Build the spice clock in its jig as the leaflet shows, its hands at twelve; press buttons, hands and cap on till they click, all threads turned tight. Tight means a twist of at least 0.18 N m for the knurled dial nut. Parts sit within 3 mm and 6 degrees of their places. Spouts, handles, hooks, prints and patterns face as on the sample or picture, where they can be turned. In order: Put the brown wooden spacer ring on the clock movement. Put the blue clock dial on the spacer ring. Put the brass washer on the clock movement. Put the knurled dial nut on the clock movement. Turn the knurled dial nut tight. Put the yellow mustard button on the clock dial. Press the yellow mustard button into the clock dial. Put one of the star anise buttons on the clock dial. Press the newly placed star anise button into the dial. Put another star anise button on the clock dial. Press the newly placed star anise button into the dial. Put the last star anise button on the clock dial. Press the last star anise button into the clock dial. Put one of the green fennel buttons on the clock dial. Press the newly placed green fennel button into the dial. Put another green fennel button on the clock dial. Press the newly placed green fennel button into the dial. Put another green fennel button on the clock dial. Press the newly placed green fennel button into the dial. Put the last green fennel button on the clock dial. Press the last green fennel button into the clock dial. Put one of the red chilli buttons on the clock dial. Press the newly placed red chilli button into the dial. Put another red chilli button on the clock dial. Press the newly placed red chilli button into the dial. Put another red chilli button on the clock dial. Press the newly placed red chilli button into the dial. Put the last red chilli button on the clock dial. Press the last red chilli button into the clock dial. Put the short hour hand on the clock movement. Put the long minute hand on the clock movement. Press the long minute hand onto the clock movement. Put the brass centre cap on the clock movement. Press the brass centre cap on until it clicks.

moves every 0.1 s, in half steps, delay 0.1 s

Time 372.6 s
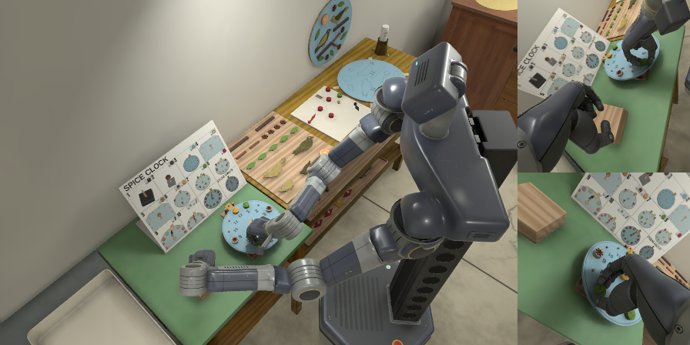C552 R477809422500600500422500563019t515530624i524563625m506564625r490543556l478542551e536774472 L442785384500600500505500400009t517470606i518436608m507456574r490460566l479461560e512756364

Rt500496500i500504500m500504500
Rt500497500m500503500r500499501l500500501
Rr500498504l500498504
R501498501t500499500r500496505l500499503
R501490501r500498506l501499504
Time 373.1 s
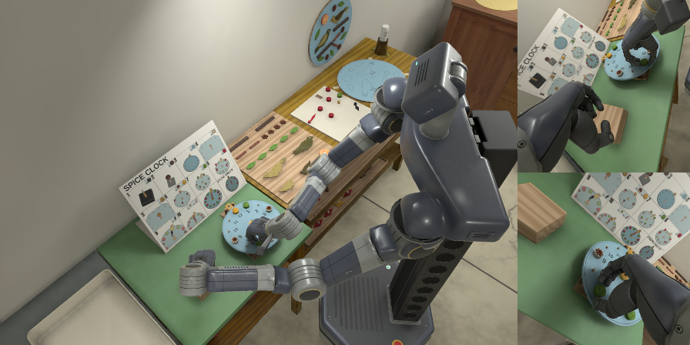C552 R477809422500600500422500563027t515526624i524568625m506568625r490542557l478541552e536774472 L442785384500600500505500400009t517470606i518436608m507456574r490460566l479461560e512756364

R501484501r500500504e489490500
R499480504r500501503l501498504
R493480510r500500502
R484488518r500500502l500499503
R478500523r500500502
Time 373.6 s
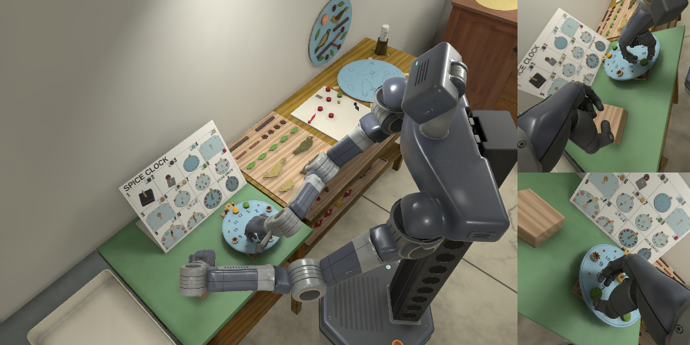C552 R476805422500600500422500563028t515525624i524568625m506569625r490541564l479539558e534773472 L442785384500600500505500400009t517470606i518436608m507456574r490460566l479461560e512756364

R485512516
R497520506
R503522503
R503528503
R502528504
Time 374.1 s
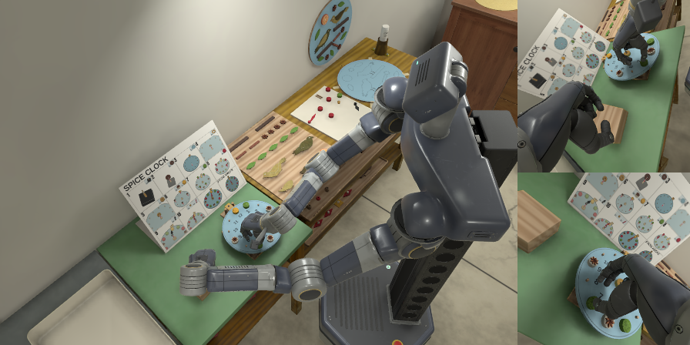C552 R472807425499600499422500562028t514525624i524568625m506569625r490541566l478539559e534773474 L443785384500600500505500400009t517470606i518436608m507456574r490460566l479461560e512756364

hold
R503528506504500498500t502500501
Rt503500501
R506524505
R506506505
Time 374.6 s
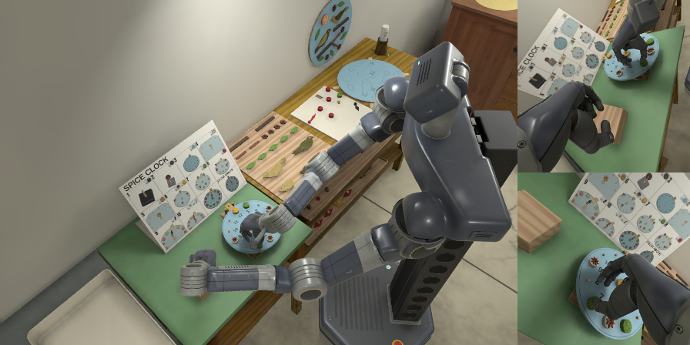C552 R472807425500600499422501562028t513525624i524568625m506569625r490541566l478539559e534772474 L443785384500600500505500400009t517470606i518436608m507456574r490460566l479461560e512756364

R506486505t503497502i500503500m500502500
R509464514t502496501
R517450529t500498500m500502500
R533462558t499500499e513514545
R546482583e534530564
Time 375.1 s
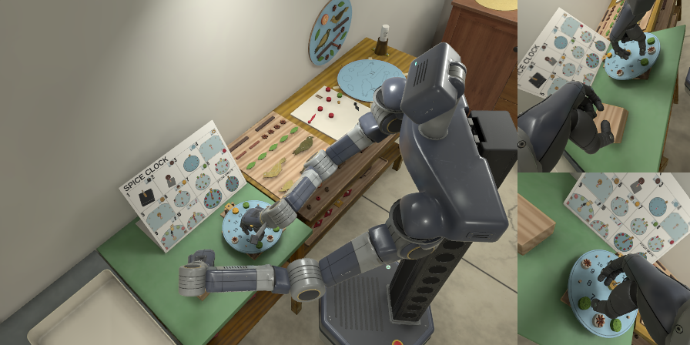C552 R473801428500600500422500562033t517522625i524571625m506570625r490541566l478539559e534773476 L442786384500600500505500400009t517470606i518436608m507456574r490460566l479461560e512756364

R549496597t499500500e555538567
R549504597e568540562
R550506596e576538554
R550506596e584536545
R548508596
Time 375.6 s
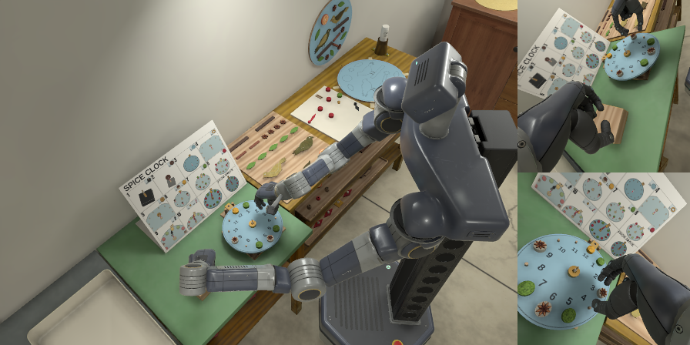C552 R486799453500600500422500562033t515523625i524571625m506571625r490541566l478539559e550783493 L442785384500600500505500400009t517470606i518436608m507456574r490460566l479461560e512756364

R548508596
R549506597
R550506596
R550506596
R548506596
